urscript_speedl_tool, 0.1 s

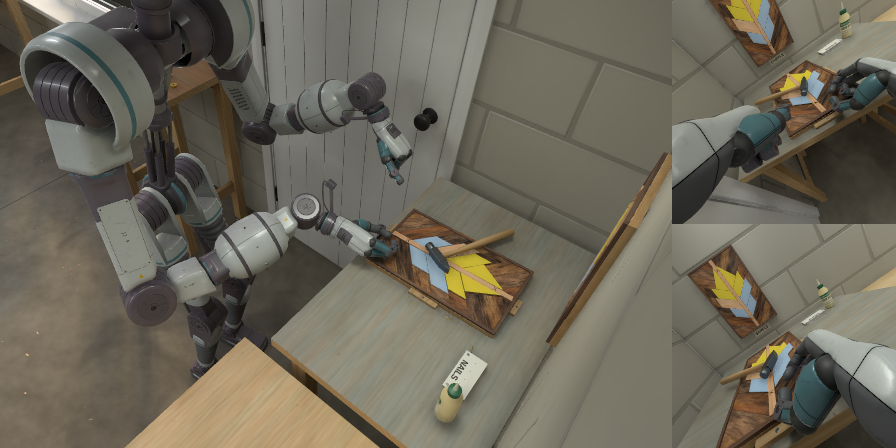R 184 1002 891, 88 39 27, 33 -8 -94, 4, tips 24 40 133, 26 76 135, 8 54 93. L 184 949 1100, 0 100 0, -79 0 61, 0, tips 73 -121 97, 33 -55 71, 7 -55 65. Base. Camera 1897, 2 73 69, 100 -3 0

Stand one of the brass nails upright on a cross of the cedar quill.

speedl(in_tool([0.000, 0.000, 0.000, 0.00, 0.00, 0.00]), a=5) # right
rq_move(246) # right
set_thumb([0.000, 0.000, 0.000]) # right
set_index([0.000, 0.000, 0.000]) # right
set_middle([0.000, 0.000, 0.000]) # right
speedl(in_tool([0.000, 0.000, 0.000, 0.00, 0.00, 0.00]), a=5) # left
rq_move(255) # left
set_thumb([-0.127, 0.427, 0.225]) # left
set_index([-0.021, -0.243, 0.343]) # left
set_middle([0.000, 0.004, 0.069]) # left
set_base([0.000, 0.000, 0.00])
